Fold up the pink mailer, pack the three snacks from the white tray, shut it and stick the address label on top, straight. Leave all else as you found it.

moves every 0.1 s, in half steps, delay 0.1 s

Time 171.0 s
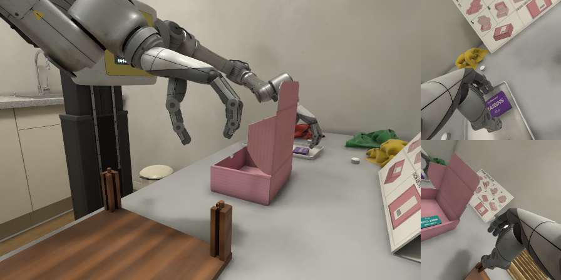C514 R498523350521598498597479490055t513515634i525587635m507586635r488588632e393432328 L586561473497600502415496552069t512491634i525407635m507406635r489405631e532495567

L501540502
L498526501e496516493
L498508501499500498500e502502496
Li500499500
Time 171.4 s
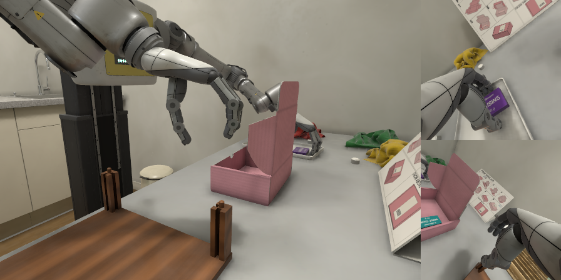C514 R498523350520598498597479490055t513515634i525587635m507586635r488588632e393433328 L587567474500600500415500552069t512491634i525407635m507407635r489405631e530498567

hold
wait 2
Lt500499499i500504500m500503500r500504500
Lt501495499i500508500m500507500r500507500
Lt501492500i500510500m500510500r500510500
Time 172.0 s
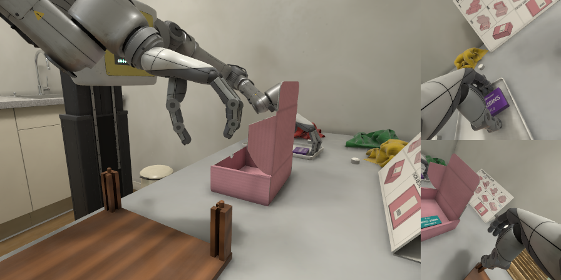C514 R498523350520598498597479490055t513515634i525587635m507586635r488588632e393433328 L587567474500600500415500552063t512489634i525410635m507410635r489409631e530498567

Lt502490500i500510500m500511500r500510500
Lt502490500i500505500m500505500r500505500
Lt500497500i500505500m500504500r500505500
Lt500499500i500502500m500501500r500505500
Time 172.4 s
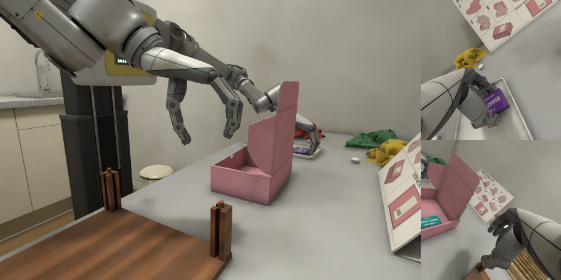C514 R498523350520598498597479490055t513515634i525587635m507586635r488588632e393433328 L587567474500600500415500552048t513482634i525418635m507418635r489418631e530498567

L498500501t500494499i499505499m500502499
Lt501486498i499506499m500503499r500501500
Lt501486498i499506499r500502500
Lt501485498i500508499m500504500
Lt501485498m500505500r500502499
Lt501485498r500503499
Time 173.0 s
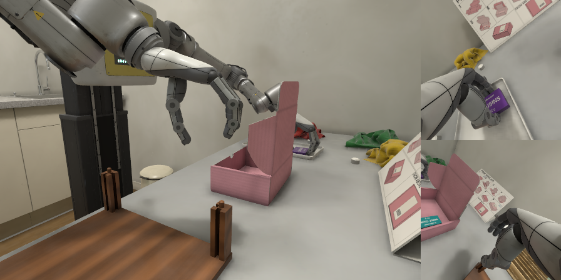C514 R498523350520598498597479490055t513515634i525587635m507586635r488588632e393433328 L587567474500600500415500552045t513481634i525420635m507420635r489420631e530498567

Lt501485498
Lt501485498r500502500
L497480499t501485498m500504499
L496444501t501485498
L477420494t501485498
L438424484t500485498
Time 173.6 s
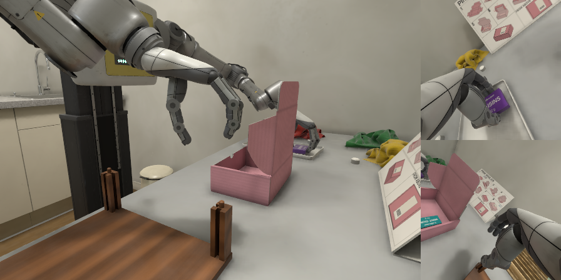C514 R498523350520598498597479490055t513515634i525587635m507586635r488588632e393433328 L586560473500600500415500552045t513481634i525420635m507420635r489420632e531494569

L407440474t500485498
L390452470t500485498
L384460465501498502500t500485498e505512482
L383464463t500485498e509518470
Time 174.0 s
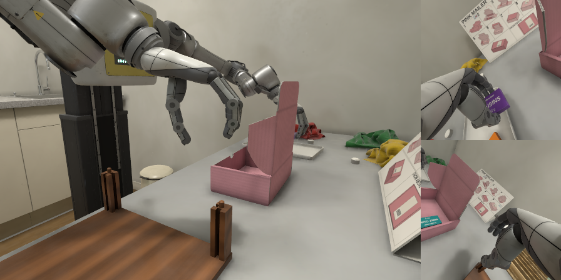C514 R498523350520598498597479490055t513515634i525587635m507586635r488588632e393433328 L567548468501600500414501552045t513481634i525420635m507420635r489420632e531494569

L386470454t500485498e511532452
L389476440t500485498e514546428
L403486421t500485497e516554399
L419498405t500485497e515558376
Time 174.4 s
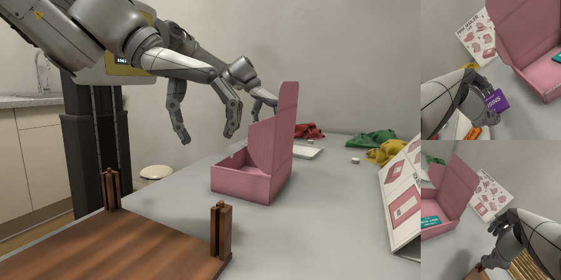C514 R498523350520598497597479490055t513515634i525587635m507586635r488588632e393432328 L544542457501600500414501551045t513481634i525420635m507420635r489420632e533503555

L439506392t500485497e511550367
L459510383t500485498e506538363
L479510379t500486498e502522368
L493510379t500486498e498510376
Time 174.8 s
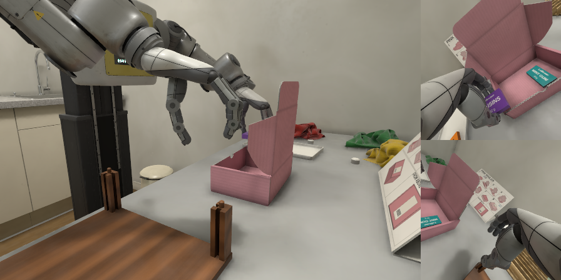C514 R498524349520598498597479490055t513515634i525587635m507586635r488588632e393433328 L533544434500600501414500551045t513481634i525420635m507420635r489420632e535511527

L499506406t500485498e496502409
L502502453t500485498e497500456
Lt500485498e499500491
L502498506497498499500t500485498
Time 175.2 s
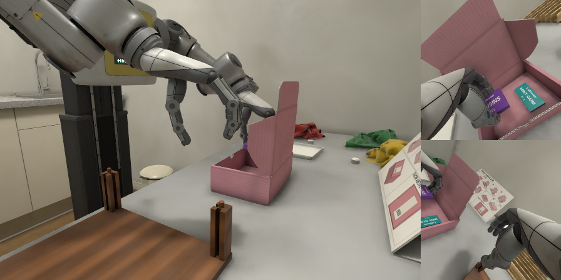C514 R498524349521598498597479490055t513515634i525587635m507586635r488588632e393432328 L533545417500600501414499551045t513481634i525420635m507420635r489420632e534511515

Lt500485498
Lt500485497
L504516499t500485497
L514548495t500485497
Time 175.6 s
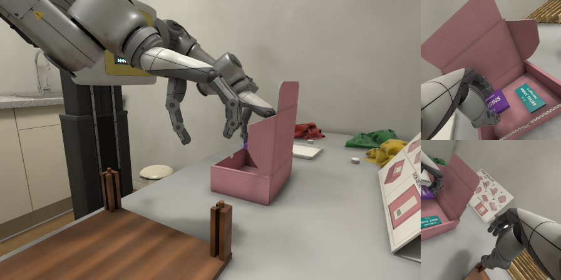C514 R498523349521598498597479490055t513515634i525587635m507586635r488588632e393432328 L533545418500600500414500550045t513481634i525420635m507420635r489420632e534512515

L515574494t500485498
L509582499t500485498e481526508
L501574502t500485498e483524507
L499556503t500485498e486518505
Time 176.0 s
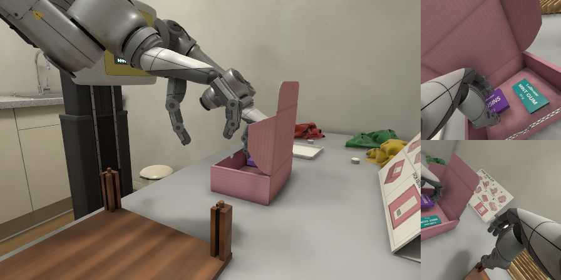C514 R498523349521598498597479490055t513515634i525587635m507586635r488588632e393432328 L536561417500600501414499550045t513481634i525420635m507420635r489420632e530517517

L499532503t500485498
L499514503t500485498
Lt500485497
Lt500485497
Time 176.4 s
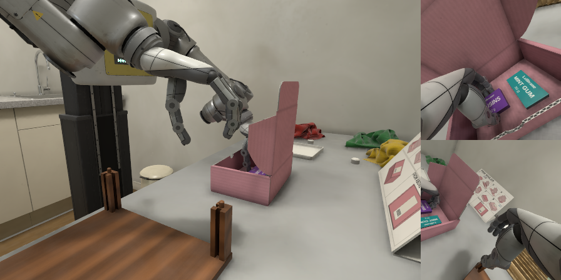C514 R498523349521598498597479490055t513515634i525587635m507586635r488588632e393432328 L536567417500600500414500550045t513481634i525420635m507420635r489420632e529519517

Lt500485497
Lt500485498
Lt500485498
L499498506t500485498
Lt500485498
Lt500485498
Lt500485498
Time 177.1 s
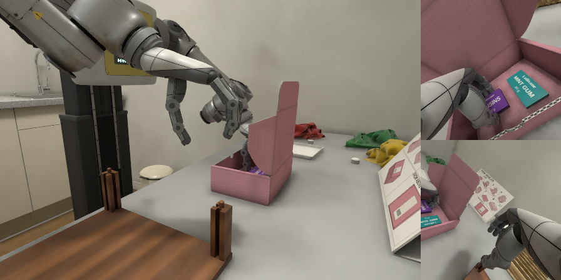C514 R498523349521598498597479490055t513515634i525587635m507586635r488588632e393432328 L536567417500600500414500550048t513483634i525419636m507419636r489419632e529519518

Lt500485498
Lt500489498i499506499
Lt500496500i500502500m500501500r500501500
Lt500501500i500499500m500499500r500499500
hold
Li500499500m500499500r500499500
Lt500501500i500499500m500499500r500498500
Lt500502500i500497500m500497500r500497500
Lt499506500i500493500m500493500r500492500
Li500493500m500492500r500492500
Li500495500
